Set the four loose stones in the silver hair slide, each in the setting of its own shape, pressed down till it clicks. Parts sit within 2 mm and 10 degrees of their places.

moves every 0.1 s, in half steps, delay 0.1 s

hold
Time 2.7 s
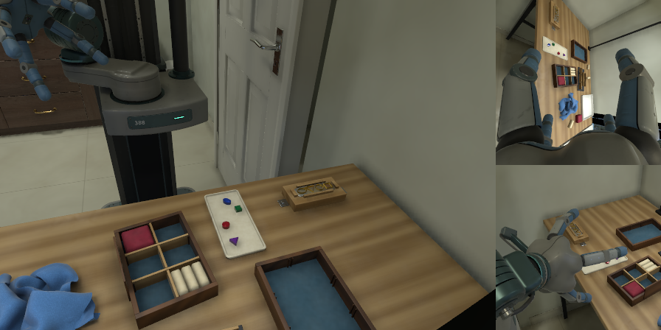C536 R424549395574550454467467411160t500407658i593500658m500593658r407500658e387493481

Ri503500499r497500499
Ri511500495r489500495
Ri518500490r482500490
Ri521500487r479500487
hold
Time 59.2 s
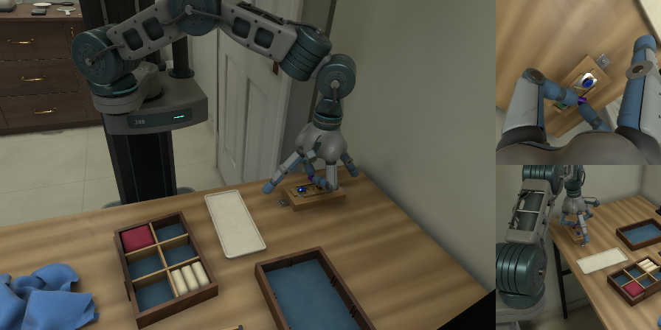C536 R550618395500600500466500594008t500487628i616500645m500514627r384500645e485528415

R500524500
R500520500
R502514499
R500510500
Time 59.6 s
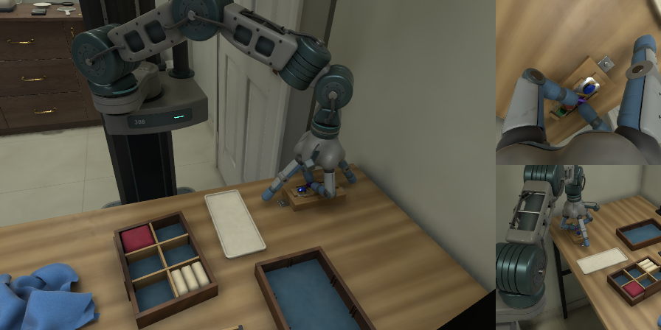C536 R551622395500600500466500594008t500487628i616500645m500514627r384500645e486530414

R500506500
hold
hold
hold
R500506500t500503497m500496498
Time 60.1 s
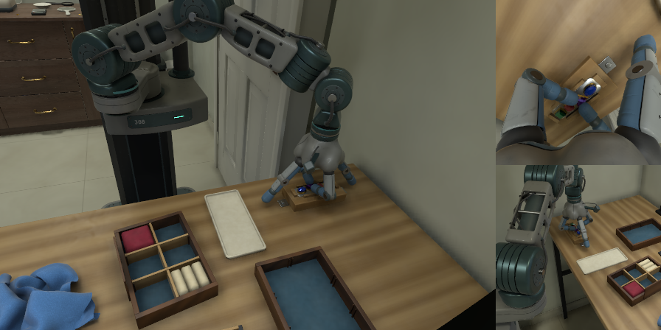C536 R551623395500600500466500594008t500487628i616500645m500514627r384500645e487531414

R500510500t500505494i498500501m500492494r503500502
R498516501t500508492i495500503m500488490r505500504
R498524501i493500505m500488489r507500505
R500530500i493500505m500488490r507500505
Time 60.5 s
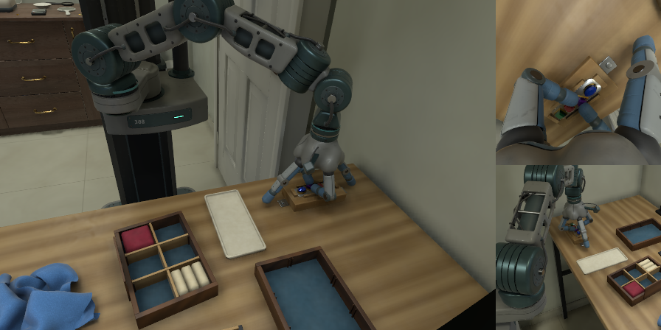C536 R551623395501600500466500594008t500486626i613500647m500514626r387500647e487531414

R498536501i493500505
R498538501i493500504r504500503
R496540502
Rt500507497i496500502
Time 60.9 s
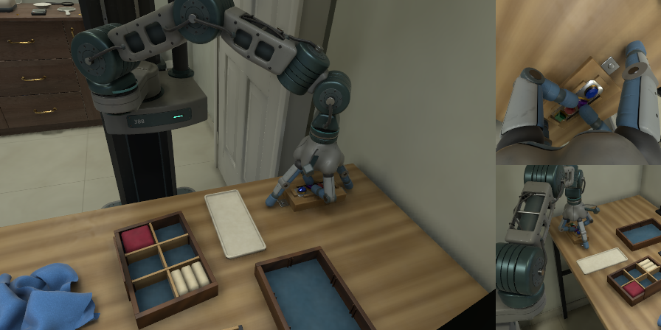C536 R551624395502600500466501594009t500487623i604500653m500515623r393500652e487532414

R496534502t500507498i495500502r498500499
R496522502
R496508502i495500502r497500498
R496500502
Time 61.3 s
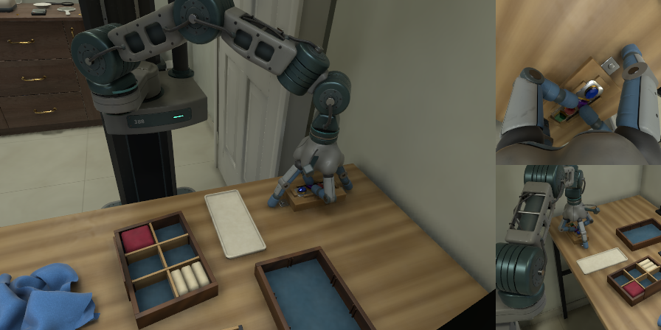C536 R551624395501600500466501594009t500487624i600500654m500515624r392500651e487531414

R496496502
R498494501
R498492501t500508493m500487488
hold
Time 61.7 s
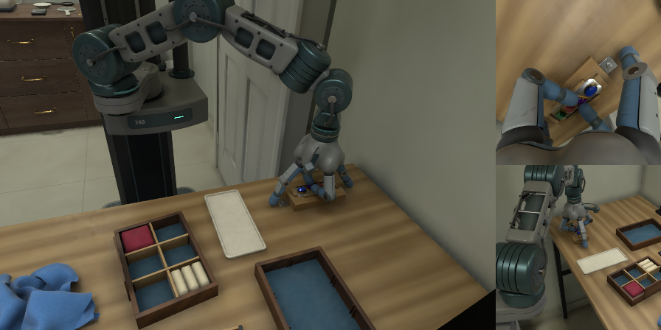C536 R551623395500600500466500594008t500487627i598500655m500514628r391500650e487530414

hold
hold
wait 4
R499502498t500504496m500493494
Rt500501500m500501500
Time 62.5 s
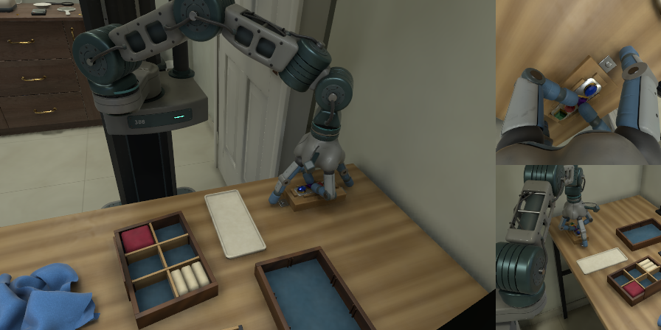C536 R551622395500600500466500594008t500487627i598500655m500514628r391500650e487530414

R497502499t500498500m500502500
Rt500495500m500505500
R500500500t500492500i507500496m500507500r496500497
Ri514500492r493500495
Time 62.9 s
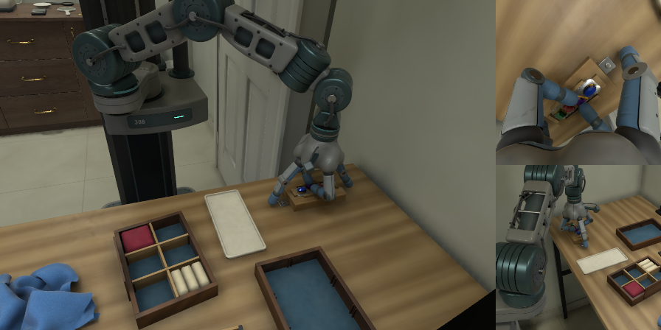C536 R550623395500600500466500594016t500482627i599500655m500518628r390500650e487530414

Ri520500488r490500492
Ri517500489r490500492
R500498500t500494501m500506500r492500493
R500490500t500487504i508500493m500514503r494500495
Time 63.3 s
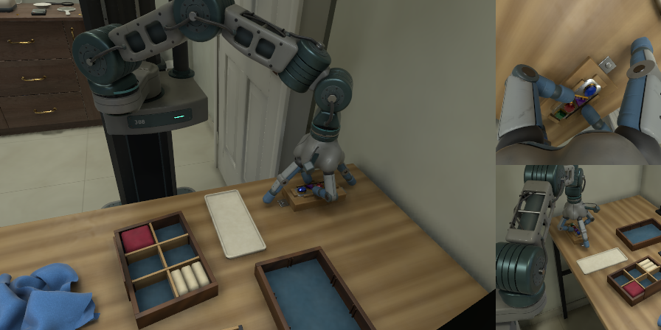C536 R551623395500600500466500594025t500478627i618500643m500522628r380500642e487530414

R498478501
R495460502i504500496m500509502r498500498
R489442505498500496500
R476426506497500488500t500499500e438456512
